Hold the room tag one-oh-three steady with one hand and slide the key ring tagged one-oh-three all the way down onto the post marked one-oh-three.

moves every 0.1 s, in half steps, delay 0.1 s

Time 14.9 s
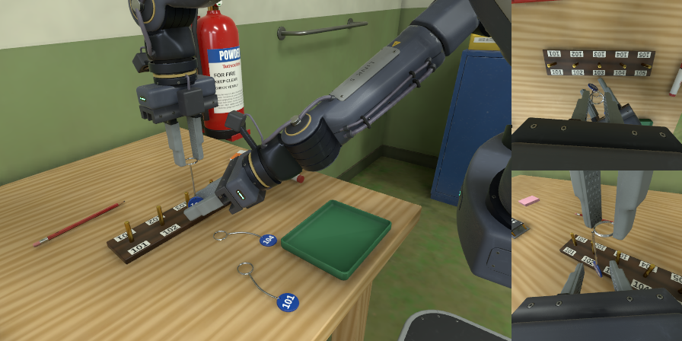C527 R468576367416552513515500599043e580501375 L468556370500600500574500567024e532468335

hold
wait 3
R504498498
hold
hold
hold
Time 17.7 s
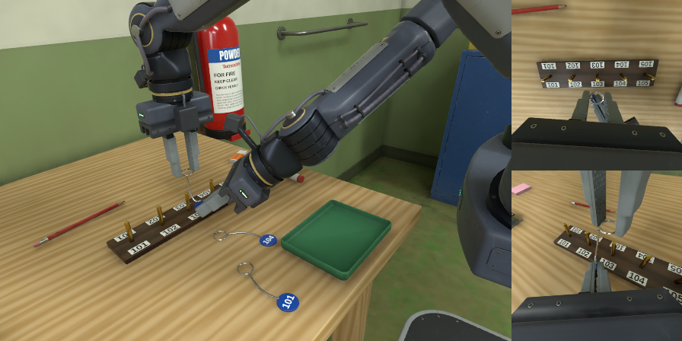C527 R471580369422562511516502599002e578499381 L464565376500600499577500564024e527473339

R510520505495500488500 L489546515
R508514503498500494500 L495528508
L500510502
R504500502
hold
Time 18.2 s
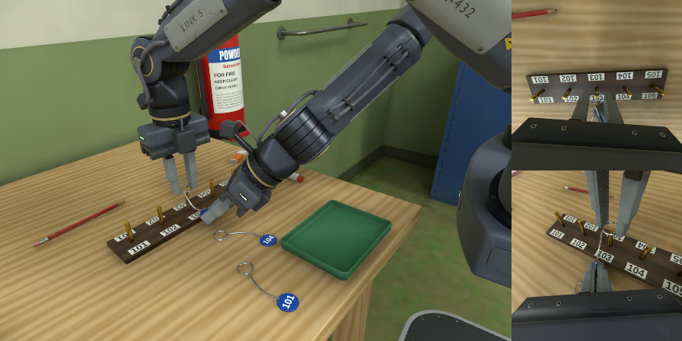C527 R472585369427568510517504598002e575501388 L462574379500600500578500563024e523480343

hold
hold
hold
hold
hold
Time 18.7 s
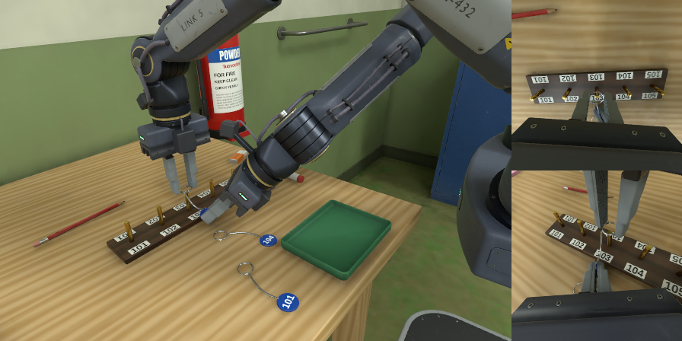C527 R472585370427568510517504598002e575501388 L462574379500600500578500563024e523480343

hold
hold
hold
L504506500
L504514500
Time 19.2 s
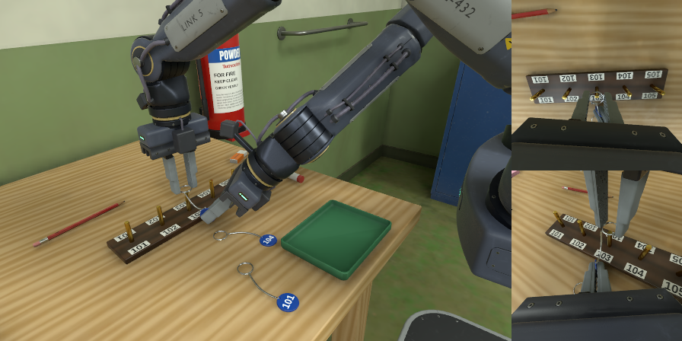C527 R472585370427568510517504598002e575501388 L462574379500600500578500563024e523480343

L502524500
L502528500
L502530500
L504528500
L502522500
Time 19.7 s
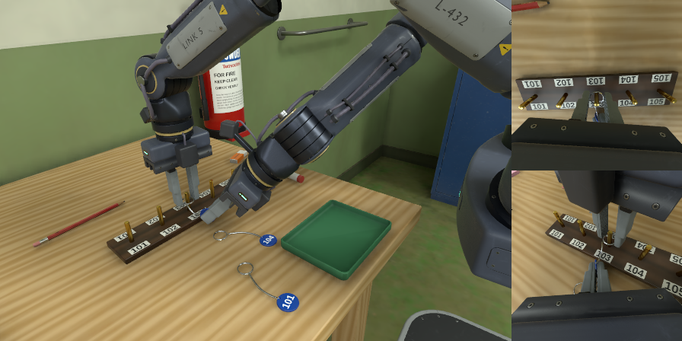C527 R472585370427568510517504598002e575501388 L462581379500600500578500563024e521483344

L502518500
L502512498
L502508500
hold
hold
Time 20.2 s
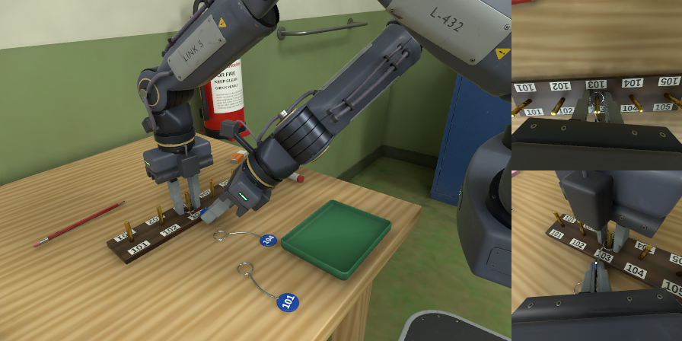C527 R472585370427568510517504598002e575501388 L462586379500600499578500563024e520485345

hold
hold
hold
hold
L504498500500502500510
L504498500500502500509
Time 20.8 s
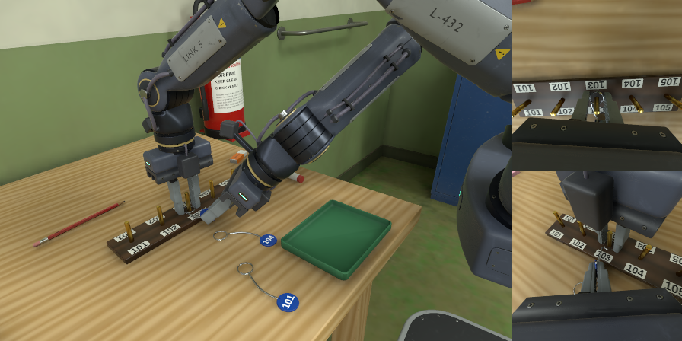C527 R472585370427568510517504598002e575501388 L462586379500600500578500563024e520485345

hold
hold
hold
hold
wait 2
R504498498494506502500 L502476498
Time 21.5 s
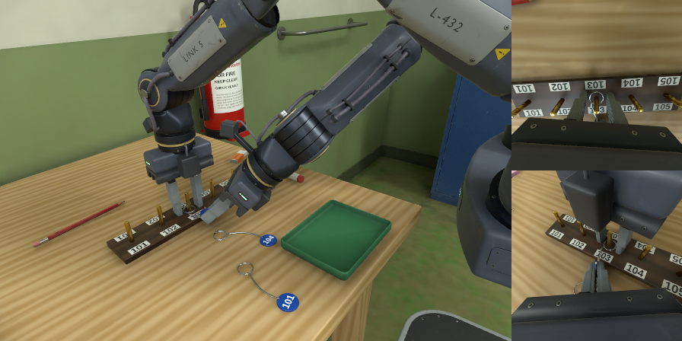C527 R472585370427568510517504598002e575501388 L462586379500600500579500562033e520485345

R504498498488512501500 L502450498
R506496496482518503500 L501424492
R506496496478522502500 L499412482
R506496496476526502500 L497410464
R506496496476526502500 L494420449
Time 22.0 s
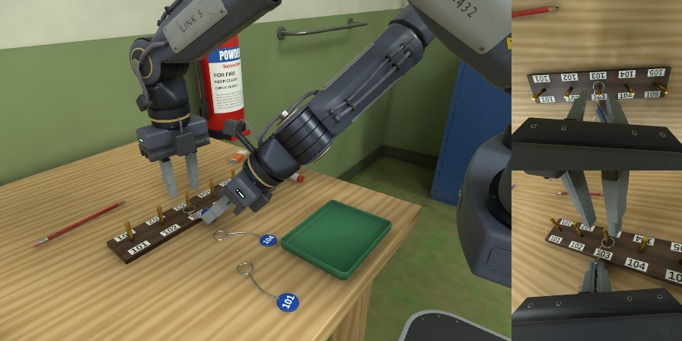C527 R472584369427568510529516594002e576500387 L462572377500600500578500562033e523479342

R506498496482518503500 L494440449
R506500498488512501500 L495454460
R504500500494506502500 L499478482500500500500
L502492494
hold
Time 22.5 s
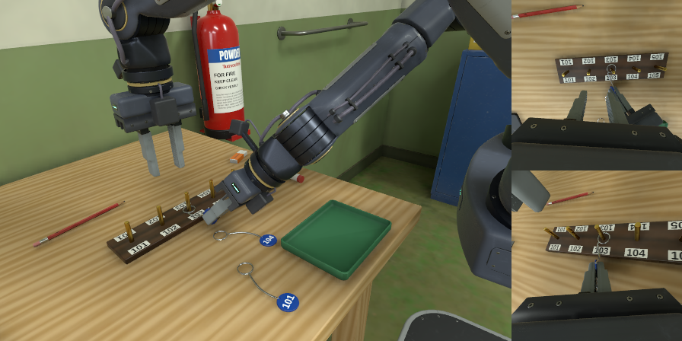C527 R473584368428568512542530585002e577500385 L460558366500600500578500562033e527473335

hold
L502498500
R504498500500500500524
hold
hold
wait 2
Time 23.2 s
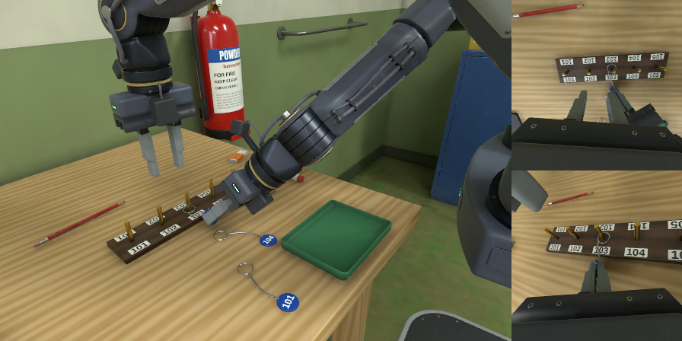C527 R473585368428568511542530585005e577500385 L460558366500600500578500562033e527473335

hold
hold
hold
hold
hold
hold
